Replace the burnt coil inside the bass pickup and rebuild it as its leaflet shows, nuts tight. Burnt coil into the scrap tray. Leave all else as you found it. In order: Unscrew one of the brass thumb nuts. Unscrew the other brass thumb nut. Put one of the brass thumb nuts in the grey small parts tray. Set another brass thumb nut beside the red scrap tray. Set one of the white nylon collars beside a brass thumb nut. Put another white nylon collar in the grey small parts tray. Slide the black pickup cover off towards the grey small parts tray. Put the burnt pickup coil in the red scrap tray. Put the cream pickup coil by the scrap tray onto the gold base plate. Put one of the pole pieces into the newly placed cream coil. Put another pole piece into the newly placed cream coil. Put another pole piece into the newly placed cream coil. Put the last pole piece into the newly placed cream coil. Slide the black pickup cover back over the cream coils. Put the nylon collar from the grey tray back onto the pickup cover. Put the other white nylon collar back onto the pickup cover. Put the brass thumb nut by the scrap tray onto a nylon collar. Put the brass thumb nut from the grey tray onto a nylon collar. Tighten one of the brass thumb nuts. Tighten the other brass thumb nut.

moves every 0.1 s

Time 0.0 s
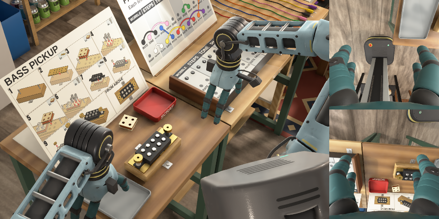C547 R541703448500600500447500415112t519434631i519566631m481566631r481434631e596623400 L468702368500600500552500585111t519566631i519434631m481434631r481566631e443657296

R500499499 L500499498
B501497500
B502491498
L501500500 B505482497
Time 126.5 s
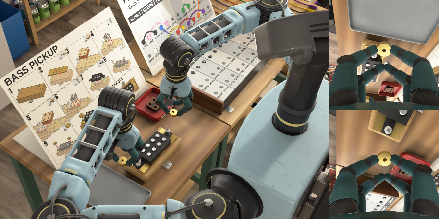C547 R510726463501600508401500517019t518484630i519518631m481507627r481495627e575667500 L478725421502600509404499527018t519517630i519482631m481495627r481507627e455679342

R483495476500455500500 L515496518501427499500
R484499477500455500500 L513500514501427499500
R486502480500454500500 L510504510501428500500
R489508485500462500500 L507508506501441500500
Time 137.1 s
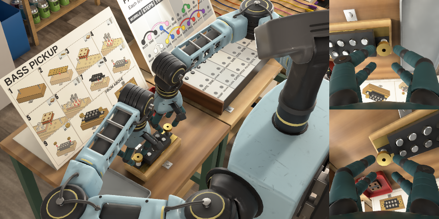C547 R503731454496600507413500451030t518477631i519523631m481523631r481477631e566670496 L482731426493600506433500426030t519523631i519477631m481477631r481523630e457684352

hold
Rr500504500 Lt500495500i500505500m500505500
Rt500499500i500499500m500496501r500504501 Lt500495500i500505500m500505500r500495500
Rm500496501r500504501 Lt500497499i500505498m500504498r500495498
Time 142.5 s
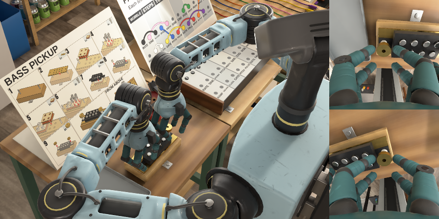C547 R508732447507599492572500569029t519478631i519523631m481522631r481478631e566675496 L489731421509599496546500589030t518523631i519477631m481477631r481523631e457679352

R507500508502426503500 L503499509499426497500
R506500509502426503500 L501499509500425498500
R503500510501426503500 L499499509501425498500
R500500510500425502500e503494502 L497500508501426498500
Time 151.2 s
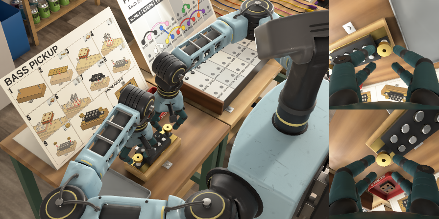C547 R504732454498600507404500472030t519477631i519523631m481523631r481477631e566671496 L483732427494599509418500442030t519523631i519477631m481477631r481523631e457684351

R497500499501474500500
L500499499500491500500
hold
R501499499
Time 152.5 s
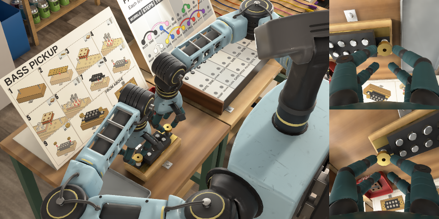C547 R503732454497600507411500454020t519482630i519517631m481512629r481488629e566671496 L482732426493599507431500428024t519521631i519481631m481482631r481516631e457684352

R508500501498548500500t500512496i500481492m500485493 L506500502502548501500t500488496i500517494m500513495r500487494
R510500500498565500500t500513496i500480492r500510496 L509499503502565501500t500486495i500521491m500518492r500483492
R511500499498572500500m500493497 L510499501502572501500i500520492m500513494
R511500496499574500500 L511499499502574501500i500521492r500492497
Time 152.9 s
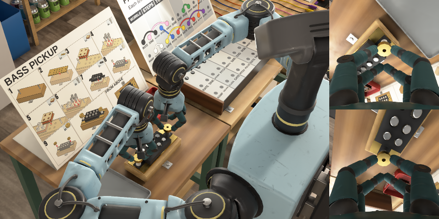C547 R506732455501600505404500527018t518482631i519517631m481506627r481494627e567671497 L485732428499599512400500494019t519518630i519483631m481493627r481505626e457683350

R510500494500574500500 L510499497502575500500m500507497
R509499492500574500500 L510499495501575500500
R507499490500574499500e498502499 L508499494500574500500
R505499489500575499500 L507500492500574500500
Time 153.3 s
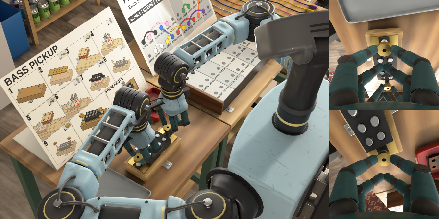C547 R509732452505600502460500592018t518483631i519517631m481506627r481494627e567673497 L488732426510599509433500574019t519518630i519483631m481493627r481505627e456682349

R502499488500575498500 L505500491500574501500
R499499488500575497500 L503500490500575502500
R497499489499574497500 L501500490500575502500
R495499490499574497500 L499500489500575503500
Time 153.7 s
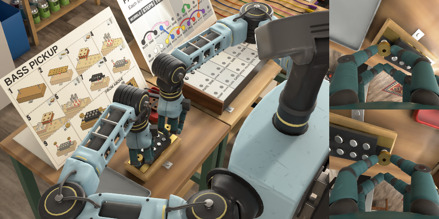C547 R509732448508600496547500588018t518483631i519517631m481506627r481494627e566674496 L489732423511599498515500599019t519518630i519483631m481493627r481505627e457681351

R493500492498574498500 L497500490501574503500
R492500494497574498500e504502501 L495500491502574503500e499491503
R491499496497574499500 L493500492502575502500
R491499498498575500500 L491500494502575502500
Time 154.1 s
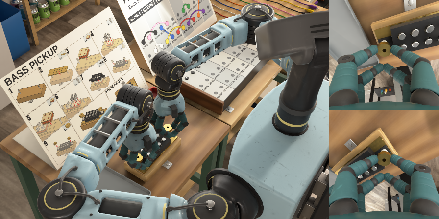C547 R506732446502599488598500519018t518483631i519517631m481506627r481494627e567675497 L487732419504600493587500550018t519518630i519483631m481493627r481505627e456678352

R491499500498575500500 L490500496502575501500
R491500502498574500500 L490499499502574500500
R492500504499574500500 L490499501502574500500
R493500506500574500500 L491499504501574500500
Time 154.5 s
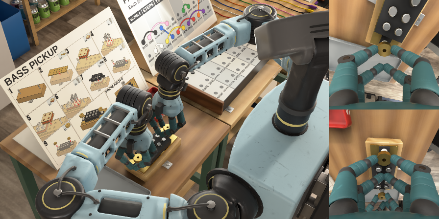C547 R503732447491599490577500436018t518483631i519517631m481506627r481494627e569676497 L483732419498600495593500464018t519518630i519483631m481493627r481505627e456677351

R494500507500575500500 L492500506500575500500
R496500508500575499500e497500499 L494499508500575501500
R498500509500574498500e494498498 L496499509500575501500
R501500509500574498500 L498499510500574502500
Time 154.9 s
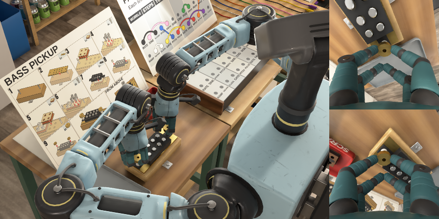C547 R501732450488599500499499400018t518483631i519517631m481506627r481494627e569676497 L481732422494600498531500405018t519518630i519483631m481493627r481505627e456675352

R503500509500570498500 L500499510499570502500
R503500506500550498500 L501499507500550502500
R502500503500527499500 L501499503500526501500
hold
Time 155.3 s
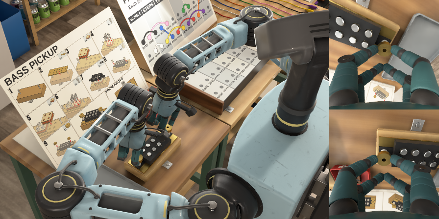C547 R502732453492600505446500416018t518483631i519517631m481506627r481494627e567677496 L481732424492600502477500403018t519518630i519483631m481493627r481505627e456674353

hold
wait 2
Rt500506498i500490496m500496498r500504498 Lt500494498i500511496m500504498r500497498
R500500499500496500500t500501500i500501500m500499500r500499500 L501499499500496500500t500501500i500501500m500499500r500499500
R499499496500475501500t500498500i500502500m500502500r500498500 L501499496500476499500t500502500i500498500m500498500r500502500
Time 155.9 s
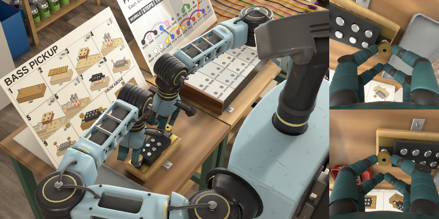C547 R502732453492600505449500414021t518482631i519519631m481506627r481493627e567677496 L481732424492600502480500402021t519520631i519482631m481492627r481505627e456674353

R499499492501451502500t500496500i500504500m500504500r500496500 L501500492500452498500t500504500i500496500m500496500r500504500
R499499490501434503500t500494500i500505500m500510502r500491502 L502500490500435498500t500503500i500496500m500496500r500505500
R501499489500428503500t500494500i500505500m500512503r500489503 L503500489500428498500
R503499490500426502500t500498500i500502500m500511503r500489503 L506500490500426499500t500499500i500498500m500494502r500508502e500504498
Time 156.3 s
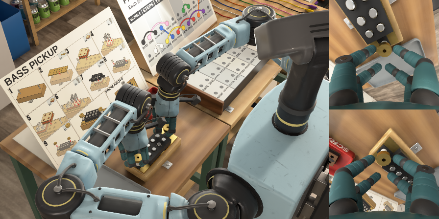C547 R501732449488599497521500402032t519475631i519524631m481516629r481484629e569676497 L481732421495600497552500414028t519523631i519478631m481488628r481510627e456675352

R505500491500426502500m500508502 L507500491500426500500t500499500m500492502r500510503e500501499
R506500492500426501500t500502500i500499500m500505501r500495501 L509500493500426500500t499500500m500492502r500510503e500502499
R508500493500426500500r500497501 L511500495500426500500t500501500m500493502r500508502
R509499494500426500500m500502501 L511499498499425500500
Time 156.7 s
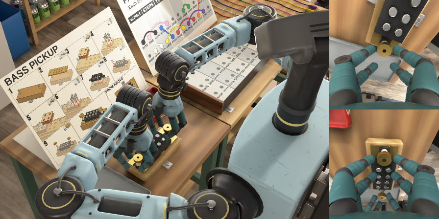C547 R503732447494599488589500455030t519477631i519523631m481522631r481478631e569676497 L484732419499600494599500486029t519523631i519478631m481479630r481520630e456676351

R510499496501426500500 L512499500498425500500r500503501
R511500498502425500500e493495498 L511499503497426499500r500502501
R511500501503425500500 L510499505497426499500
R510500503503426501500 L508499506498426498500
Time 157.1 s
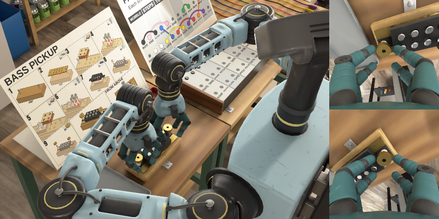C547 R507732446504599490591500541030t519477631i519523631m481523631r481477631e567675497 L488732420506600493573500569029t519523631i519477631m481478631r481523631e456678353

R509499505502426502500 L506499507498426498500
R508500507502426502500 L504499508499426497500
R506500508502426502500 L502500509500425497500
R504500509501426503500 L500499510500425498500
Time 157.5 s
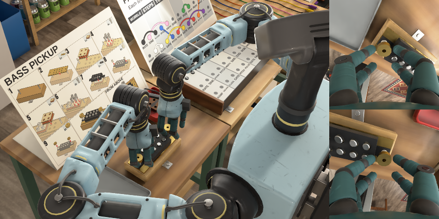C547 R509732449508600498525500597030t519477631i519523631m481523631r481477631e566674496 L489732424512599501492500600029t519523631i519477631m481478631r481523631e457681351

R501500510501426503500 L498499509501426498500
R499500510500425502500e503493502 L496499508501426499500
R497500509500425501500 L494499507501426499500
R495499508500426501500 L492500505500426500500e500501498
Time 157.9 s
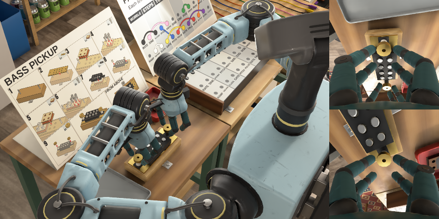C547 R509732453504600503440500580030t519477631i519523631m481523631r481477631e567672497 L487732427507599511418500557029t519523631i519477631m481478631r481523631e456682349

R493499507500426500500 L492500503500426500500e501501502
R492499505501426500500 L491500501499426500500e501501504
R491500502501425500500 L491500499498425500500
R490499499502426500500 L491500497498425499500
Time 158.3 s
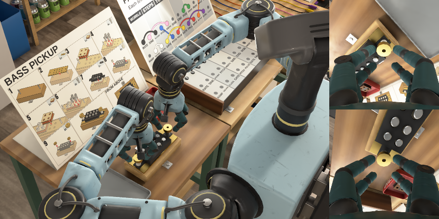C547 R505732455500600506400500504030t519477631i519523631m481523631r481477631e567671497 L484732427497599511404500472029t519523631i519477631m481478631r481523631e457683350

R490499498503430500500 L492500496498430499500
R493499498502450501500 L495500496499451499500
L497499498499474500500
L500499499
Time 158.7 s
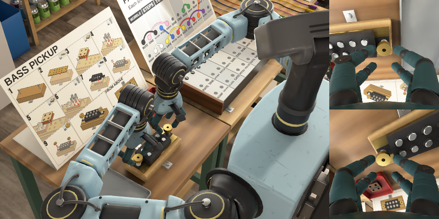C547 R503732454496600506412499452030t519477631i519523631m481523631r481477631e566670496 L482732426493599507433500426029t519523631i519477631m481478631r481523631e457685352

hold
hold
hold
Rt500505500i500495500m500494500r500505500 Lt500496501i500506500m500504501r500495500
hold
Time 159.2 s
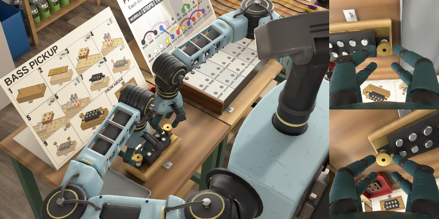C547 R503732454496600506413499451026t519479631i519521631m481520631r481479631e566670496 L482732426492600506433500426025t519521631i519480631m481479631r481521631e457685352

Rt500505500i500495500m500494500r500505500 Lt500496500i500506500m500504500r500495500
Rt500499500i500495500m500495500r500505500 Lt500499500i500501500m500506500r500495500
Rt500504499i500493498m500493498r500506499 Lt500494498i500509497m500508498r500493498
R501500499500503500500t500515494i500478490m500480490r500520491 L501500499501504500500t500484494i500524490m500522491r500479491
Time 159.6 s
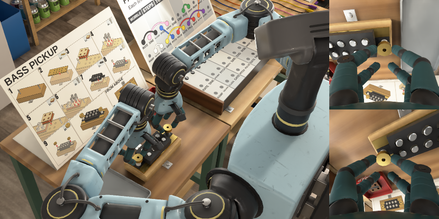C547 R503732454496600506412499452022t519480631i519518631m481513631r481486631e566670496 L482732426492600506433500426022t519519631i519481632m481486631r481514630e457685352

R504500500500521499500t500525489i500467481m500469481r500530482 L503500501501521500500t500475488i500536479m500531481r500469481
R507500501499541499500t500527487i500463478m500470480r500530480 L506500502501541501500t500474487i500539476m500529480r500471481
R509499501498555500500i500463478m500476484r500524484 L508499502502555501500i500538477m500523485r500477485
R510499500498561500500 L509499502502561501500t499475489i500537478r500478486
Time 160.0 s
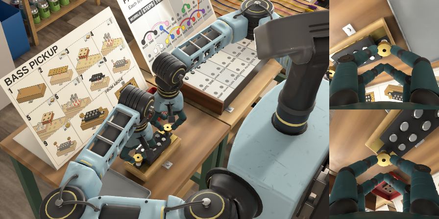C547 R505732455499600506400500497018t518483630i519517631m481504626r481494627e566671497 L484732427496599511406500465018t519517630i519483631m481495627r481505626e457684351

R510499498499562500500i500464478 L509499500502562501500
R509499496499563500500e502501501 L509499499502563500500
R508499494500563500500 L509499497502563500500e498494495
R508499493500563500500 L508499496501563500500t501476489i500536479m500521486r500479487
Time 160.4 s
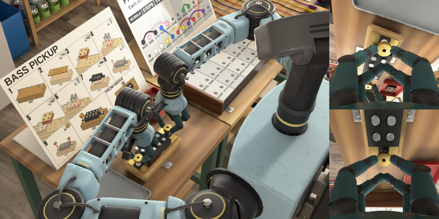C547 R508732454504600504425500566018t518483630i519517631m481504626r481494627e567672497 L487732427505599513408500538018t518517630i519483631m481495627r481505626e457683349

R506499491500563500500t500524488i500465479m500477485r500523485 L507499494500563500500t501477489m500520487
R505499491500563499500 L506499493500563500500t501477490i500535480r500480488
R503498490500563498500 L505499492500563501500t500478490m500520488
R501498490500562498500 L504499492500562501500m500519488r500481488
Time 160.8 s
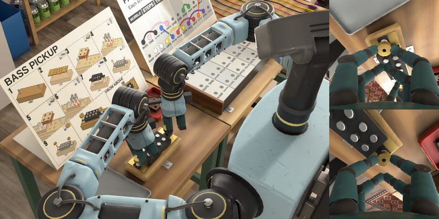C547 R510732451507600500491500600018t518483630i519517631m481504626r481494627e567673497 L489732425512599506459500591018t519517630i519483631m481495627r481505627e456681350

R500499491500554498500 L502500492500554502500
R499499492500546499500 L501500493500546502500i500534481
R498498494499540499500 L500499494500540502500
R498498494499537499500 L500499495500537502500
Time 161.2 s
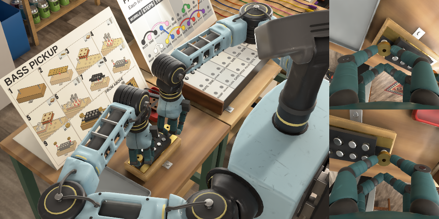C547 R509732448508600496545500589018t518483630i519517631m481504626r481494627e566674496 L489732423512599498513500599018t519517630i519483631m481495627r481505627e457680351

R497498495499536499500 L499499495500536502500
R497499495499536499500 L499499495501536501500
R497499496499536499500 L498499495501536501500
R496498496499536500500 L497499495501536501500
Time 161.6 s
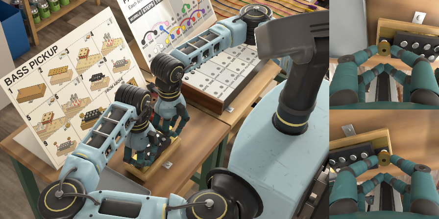C547 R508732447507599492579500562018t518483630i519517631m481504626r481494627e566675496 L489732421509599495554500584018t519517630i519483631m481495627r481505627e457680352

R496498496499536500500e502499501 L497499496501537502500
R496498497499536500500t501518492i499471485m500484491r500516491e502498501 L497499496501537502500
R496498498499536500500t501519492i499470484m500483490r500517490 L496499496502536502500
R495498498499536500500t501514495i499478490m500491495r500510495 L496499497502536501500
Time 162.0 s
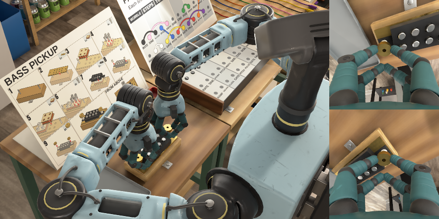C547 R506732446503599488597500523018t518483630i519517631m481504627r481494627e567675496 L488732419504600493584500554018t519517630i519483631m481495627r481505627e456678352

R495498499499536500500t501511497i499482493m500495498r500506498 L496499498502536501500
R495499499499536500500i499482493 L495499498501536501500
R495499500499536501500t501512496i499480492m500492497r500508497 L495499499501536500500
R496499501499536501500t501510496i499482493m500494497r500506497 L495499499501537500500
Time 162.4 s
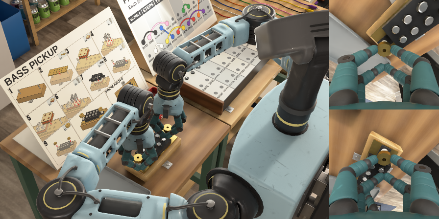C547 R504732446497599487598500481019t518483631i519517631m481505627r481493628e568676497 L486732419501600493599500514019t519517630i519482631m481495627r481505627e456678352

R496499501499536501500t501511496i499480492m500492496r500507496 L495499500502537500500
R496499501500536500500t501513495i499478491m500491495r500509495 L495499500502537500500
R496499501500536500500t501514494i499476489m500489494r500511494 L495499499501536500500
R496499501500535500500t501516494i499474488m500487493r500513493 L495499499501535500500t499481492i500531483m500516491r500484491
